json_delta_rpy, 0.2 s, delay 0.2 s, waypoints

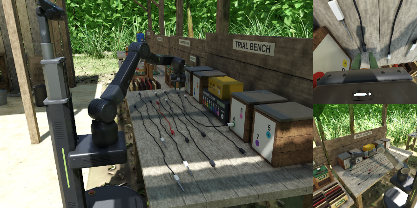R 605 511 50, 6 42 -91, -99 15 0, 23. Base. Camera 152 -1291 512, 15 94 -30, 99 -17 -3

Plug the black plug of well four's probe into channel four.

{"arm": {"position": {"x": 0.2, "y": -0.7, "z": -27.8}, "rotation": {"roll": -0.1, "pitch": 0.1, "yaw": -0.7}}, "base": {"forward": 0.1, "left": -0.2, "turn_left": 0.0}}
